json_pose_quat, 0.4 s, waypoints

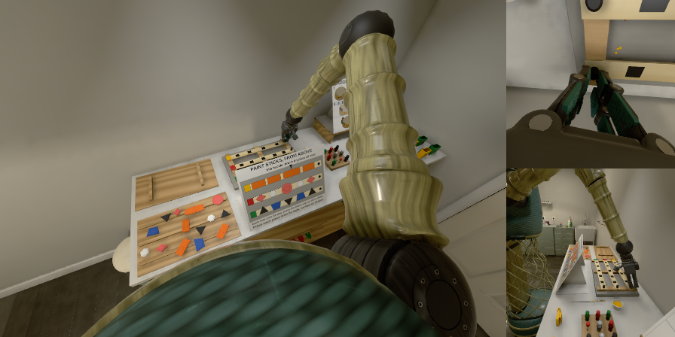R 819 -617 70, 35 -14 -93, 37 93 0, 12. Base. Head -27 50. Camera 120 -37 817, 58 -29 -76, -45 -89 0
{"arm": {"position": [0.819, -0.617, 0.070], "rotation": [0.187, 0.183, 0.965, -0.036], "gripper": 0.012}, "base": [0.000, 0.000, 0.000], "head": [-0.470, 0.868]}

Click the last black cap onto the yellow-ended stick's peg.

{"arm": {"position": [0.818, -0.617, 0.073], "rotation": [0.186, 0.183, 0.965, -0.034], "gripper": 0.028}}
